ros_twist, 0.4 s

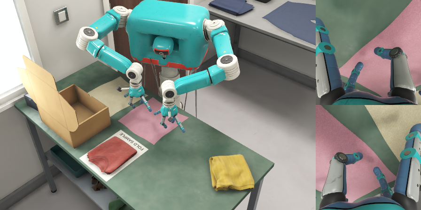R 389 -52 37, 0 0 -100, -92 39 0, 36, tips 0 -24 123, 92 0 112, 0 25 123, -96 0 108. L 481 157 37, 0 0 -100, 92 -40 1, 36, tips 0 25 123, 94 0 110, 0 -25 123, -95 0 109. Base. Camera 1712 575 1257, -71 -27 -64, -34 94 -3

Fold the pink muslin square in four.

right_twist: {linear: {x: 0.000, y: 0.002, z: -0.005}, angular: {x: 0.00, y: -0.01, z: -0.02}}
right_gripper: {position: 0.035}
right_thumb: {thumb_x: 0.000, thumb_y: 0.000, thumb_z: 0.000}
right_index: {index_x: 0.000, index_y: 0.000, index_z: 0.000}
right_middle: {middle_x: 0.000, middle_y: 0.000, middle_z: 0.000}
right_ring: {ring_x: 0.000, ring_y: 0.000, ring_z: 0.000}
left_twist: {linear: {x: 0.000, y: 0.000, z: -0.006}, angular: {x: 0.00, y: 0.00, z: -0.01}}
left_gripper: {position: 0.036}
left_thumb: {thumb_x: 0.000, thumb_y: 0.000, thumb_z: 0.000}
left_index: {index_x: 0.000, index_y: 0.000, index_z: 0.000}
left_middle: {middle_x: 0.000, middle_y: 0.000, middle_z: 0.000}
left_ring: {ring_x: 0.000, ring_y: 0.000, ring_z: 0.000}
cmd_vel: {linear: {x: 0.000, y: 0.000}, angular: {z: 0.000}}
